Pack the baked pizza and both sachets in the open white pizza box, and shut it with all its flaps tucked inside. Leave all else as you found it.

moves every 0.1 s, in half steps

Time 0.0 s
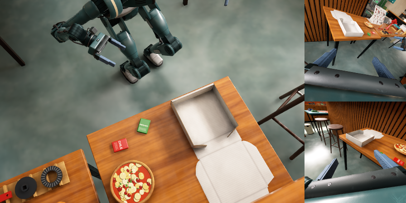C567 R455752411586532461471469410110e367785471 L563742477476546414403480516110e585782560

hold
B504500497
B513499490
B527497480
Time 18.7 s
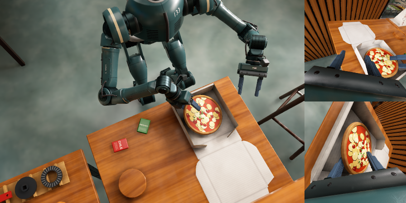C567 R537784358558578478573438473067e441779375 L593759365488556418401500515059e614781462

R493530502509500526500
R492528504509500524500e526494496
R492522504509500519500
R492514504507500517500
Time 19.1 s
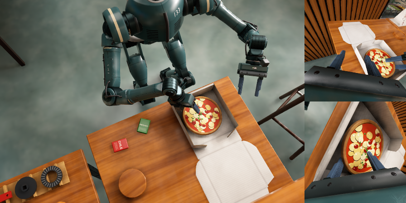C567 R535789358545588483582452469070e446778374 L593759365488556418401500515059e614781462

R489508503504500514500
R486506504503500509500
R489504503
hold
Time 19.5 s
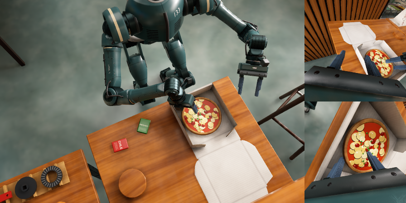C567 R533791359537592486586460468069e447776373 L593759365488556418401500515059e614781462

R497502501499500502500
hold
hold
R499484502501500498500
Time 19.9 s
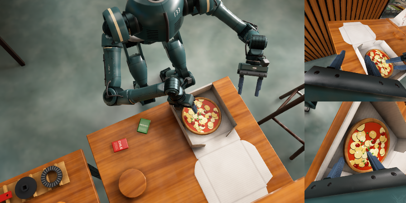C567 R533791359536592486586461468069e447776373 L593759365488556418401500515059e614781462

R497456501499500496500
R491428501497500491500
R486414504496500486503
R480420496497510482500
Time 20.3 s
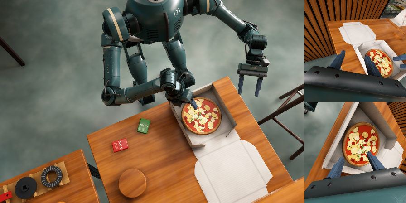C567 R531780359541590485584456468070e446771371 L593759365488556418401500515059e614781462

R478440483502522480505
R474466469507534477500
R469486459512544476508
R464496453514550477500
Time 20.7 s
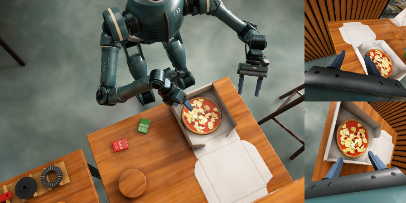C567 R525768354552582476565444448078e439771371 L593759365488556418401500515059e614781462

R461500452516550476504
R456502453516550476500
R452502453514550477503
R447502454514550477500
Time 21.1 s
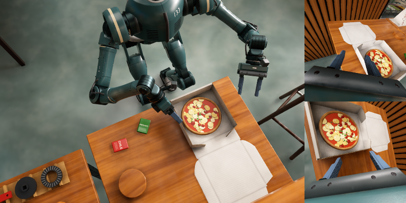C567 R516768343555575464529443424085e430776375 L593759365488556418401500515059e614781462

R441504454516550476503
R436506457516550476500
R433508460514550477503
R428510463514552477500
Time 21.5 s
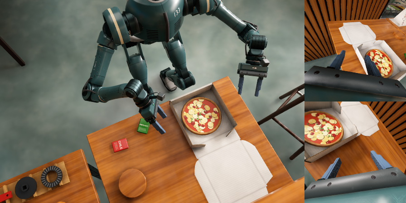C567 R502770334552570451487450414091e419780380 L593759365488556418401500515059e614781462

R423510465516552476503
R419512470516550476500e458520535
R418514474514550477500e461520536
R414516479514550477500e461516538
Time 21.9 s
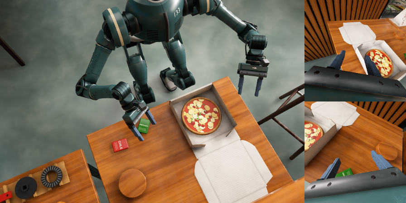C567 R487772328546567441452463420094e410784388 L593759365488556418401500515059e614781462

R413516483516550476500e462514541
R411516489516550476500e467514540
R410518493515550478500
R409520497515550478500
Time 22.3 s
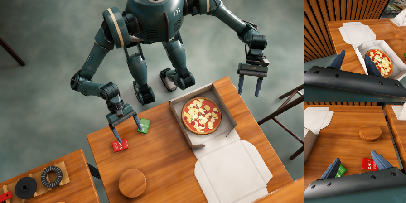C567 R467775325534567434420483442094e401787397 L593759365488556418401500515059e614781462

R410522499515552478500
R433516500512538483500
R471508499504516493500
hold
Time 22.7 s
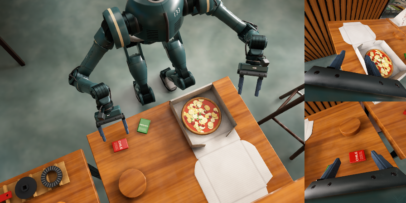C567 R451779325522569431405500470094e398790403 L593759365488556418401500515059e614781462

hold
hold
R500500500500500500500
R501504496
R505524483
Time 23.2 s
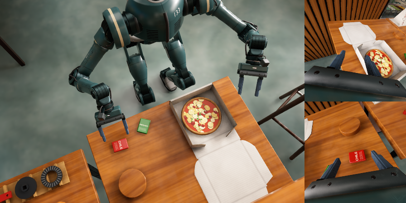C567 R451779325522569431405500470094e398790403 L593759365488556418401500515059e614781462

R507544471500500500497
R508550469
R506544475
R505538485
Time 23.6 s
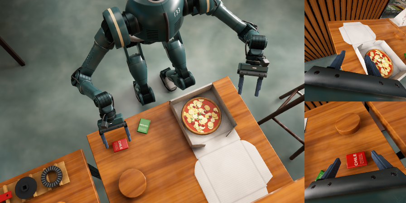C567 R453788319522569431405500470094e400793404 L593759365488556418401500515059e614781462

R502530492e510516509
R501516496
R501504498500500500497
hold
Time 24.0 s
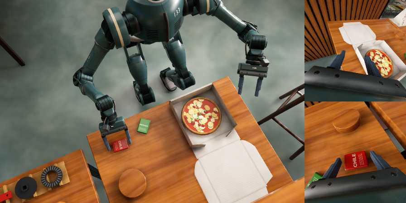C567 R453793317522569431405500469088e401795406 L593759365488556418401500515059e614781462

R500500500500500500497
hold
R500500500500500500497
hold
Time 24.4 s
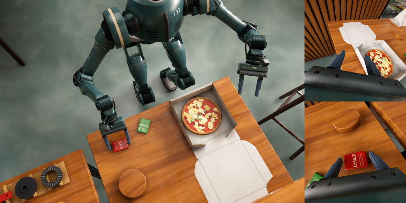C567 R453793317522569431405500469082e401795406 L593759365488556418401500515059e614781462

R500500500500500500497
hold
R500500500500500500497
hold
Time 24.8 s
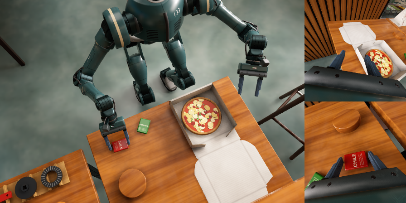C567 R453793317522569431405500469076e401795406 L593759365488556418401500515059e614781462

R500500500500500500497
hold
R500500500500500500497
hold
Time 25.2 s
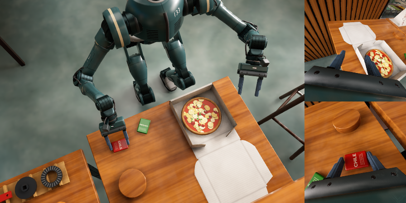C567 R453793317522569431405500469070e401795406 L593759365488556418401500515059e614781462

R500500500500500500497
hold
R500492500
R500468500500500500497
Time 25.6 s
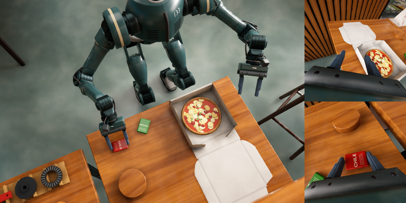C567 R453792317522569431405500469067e401795405 L593759365488556418401500515059e614781462

R500446500
R501436503
R499440502500500500497
R500464500
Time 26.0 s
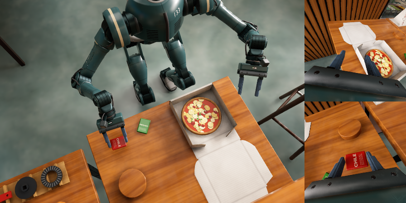C567 R453781318522569431405500470065e401789399 L593759365488556418401500515059e614781462

hold
R500500500500500500497
R500500500
R511500499500498500500
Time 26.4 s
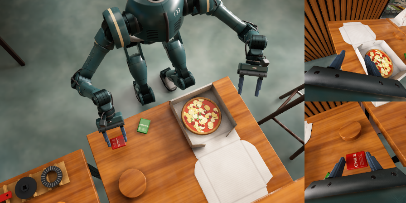C567 R454778317522569431405500469063e402789398 L593759365488556418401500515059e614781462

R549498497500494500500
R590496495500490500497e556504457
R609494494500488500500e570504451
R608494498502486501500e573502456
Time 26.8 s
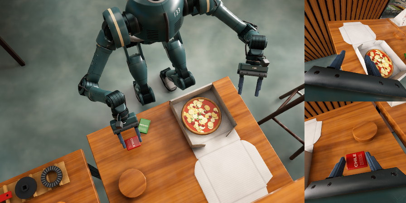C567 R473778316527569433407500462061e412789390 L593759365488556418401500515059e614781462

R606494504500486500500
R606496510500486500500
R607496515500488500500
R605494518500488500500
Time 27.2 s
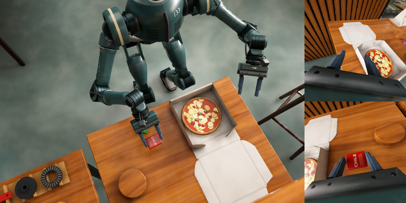C567 R496777319533569436411499454061e427789383 L593759365488556418401500515059e614781462

R605494525502486501500e556482474
R602496528503486499500e553480477
R601496534501486498500e558484481
R601494538500486500500e554478481
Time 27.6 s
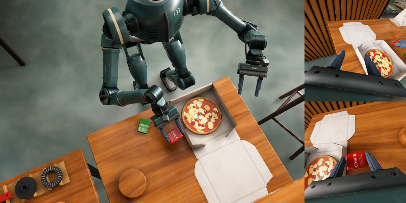C567 R518776325539570440417500445061e440785378 L593759365488556418401500515059e614781462

R598494541500486500500e555476484
R597494545502486501500 L500500500
R596496549502486501500e559478491
R590500547502488501500e550474493
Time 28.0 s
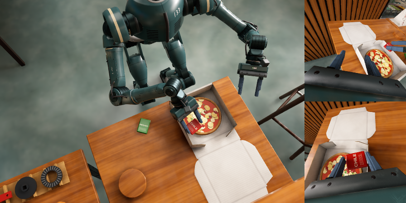C567 R539775335544571445423499437061e453780375 L593759365488556418401500515059e614781462

R578514539502490501500
R568530530502492501500
R554546515504496501500
R540556506504498501500e517506505
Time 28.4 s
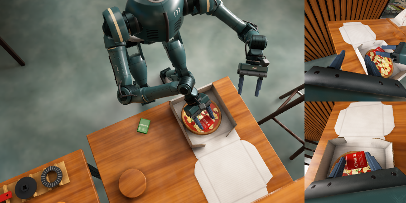C567 R553783340546573449425500433061e463779376 L593759365488556418401500515059e614781462

R523552501e498502499
R509540499502500501522e494502500
R503522499
hold
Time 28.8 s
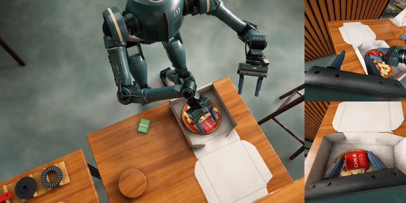C567 R555790340545573449425500433075e462780377 L593759365488556418401500515059e614781462

hold
hold
hold
R494466505
R489432507498500499500
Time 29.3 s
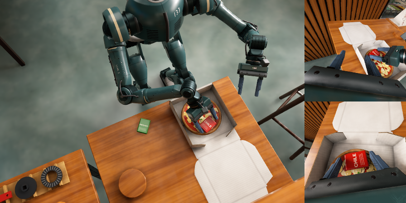C567 R555789340545573450425500433083e463779376 L593759365488556418401500515059e614781462

R483420501493504496500
R476434490488510492500
R463460472478522485500e466494489
R449484455469530480497e437492487
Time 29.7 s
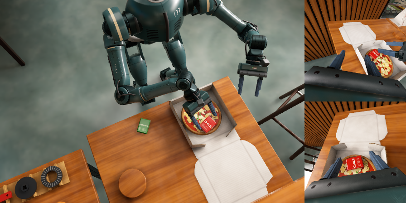C567 R549773338545564438420499440083e459774373 L593759365488556418401500515059e614781462

R438498456468532482500e429486486
R434498464471532485500e427454479
R420502473478534489500e427410473
R402504480483538493500e427394477
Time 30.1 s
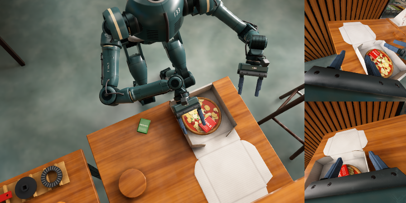C567 R535772330534543416408498462080e443764369 L593759365488556418401500515059e614781462

R388508490491540495500e440426492
R388510503501538498497e454450500
R392510516510538501500e458448501
R395512528518536502500e465444504
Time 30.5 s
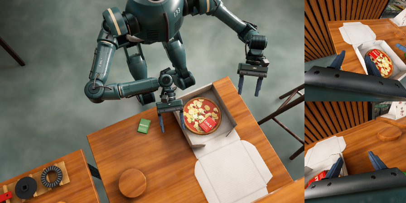C567 R510773330510540409401500490077e431749368 L593759365488556418401500515059e614781462

R399514542527536500500e464444508 Le500502500
R404514554534536500500e465444510
R408514565539534497500e464442516
R415516572543532497500e458446520
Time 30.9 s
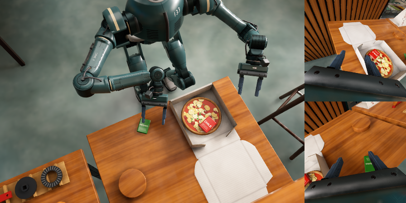C567 R489776341488559420401502516077e422737370 L593759365488556418401500515059e614781462

R444510552532522498500e470466516
R481504521e492486506
R498504506504502501500
hold
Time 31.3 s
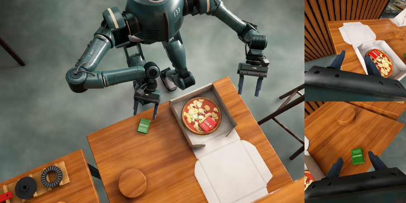C567 R482777347482570431403500526077e418732372 L593759365488556418401500515059e614781462

R501502498
R498520487
R492544472502502501500
R489556469
